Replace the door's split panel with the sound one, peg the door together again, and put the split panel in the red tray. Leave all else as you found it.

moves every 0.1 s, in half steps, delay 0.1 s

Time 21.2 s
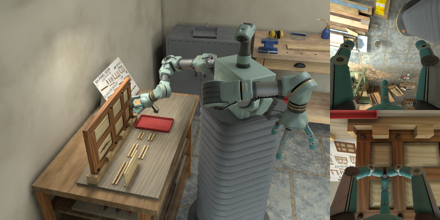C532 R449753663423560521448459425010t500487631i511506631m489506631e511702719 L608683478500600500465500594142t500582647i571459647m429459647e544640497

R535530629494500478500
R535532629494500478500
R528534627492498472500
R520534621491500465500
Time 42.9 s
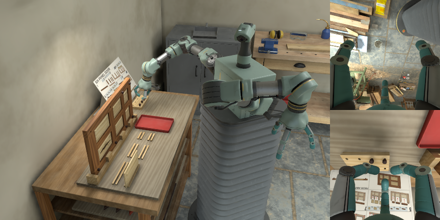C532 R456769716468594510431484429028t500478633i519511633m481511632e534682736 L608683478500600500465500594142t500582647i571459647m429459647e544640497

R516466412509500547500
R512462413511498546500
R508456411511500546500
R500448408511500549500
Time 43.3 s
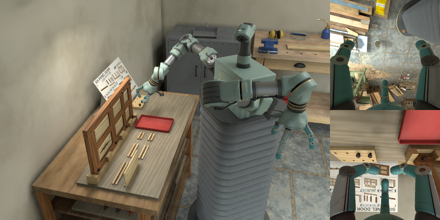C532 R457763702444581516438472427028t500478633i519511633m481511632e534682736 L608683478500600500465500594142t500582647i571459647m429459647e544640497

R493438406511500549500
R485430407511500549500
R481424408511500546500
R480420406512500548500
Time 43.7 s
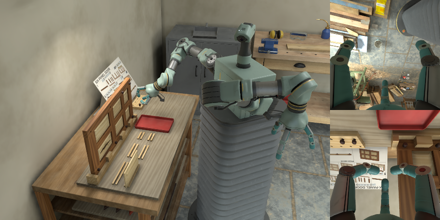C532 R455753686424562521447461424028t500478633i519511633m481511632e526690732 L608683478500600500465500594142t500582647i571459647m429459647e544640497

R477418406512500548500e423564442
R477418406512500548500
R477418406512500548500
R478420408512500548500
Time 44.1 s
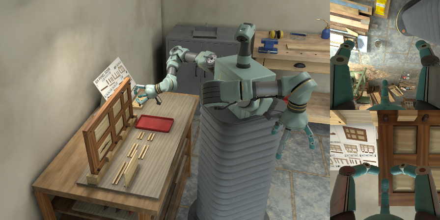C532 R450739671411538524459454421028t500478633i519511633m481511632e514701722 L608683478500600500465500594142t500582647i571459647m429459647e544640497

R478424411512500545500
R479430418511502541500
R477440427510502536500
R476452439506500529500
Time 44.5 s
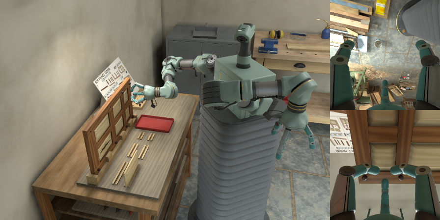C532 R446726656404513526471451418028t500478633i519511633m481511632e504712709 L608683478500600500465500594142t500582647i571459647m429459647e544640497

R478464453506500522500
R484476469503500513500
R491488484e485498479
hold
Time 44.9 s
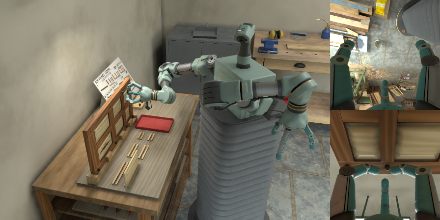C532 R442721648404501527476450417028t500478633i519511633m481511632e500715702 L608683478500600500465500594142t500582647i571459647m429459647e544640497

R502496499
hold
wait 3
R503498503
R503500503
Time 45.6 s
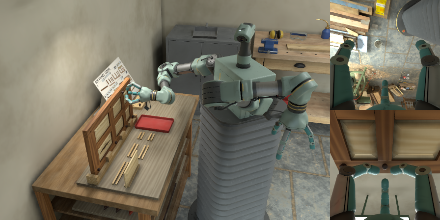C532 R441720648404501527477450417028t500478633i519511633m481511632e499714702 L608683478500600500465500594142t500582647i571459647m429459647e544640497

hold
hold
hold
R490496504
R478496506
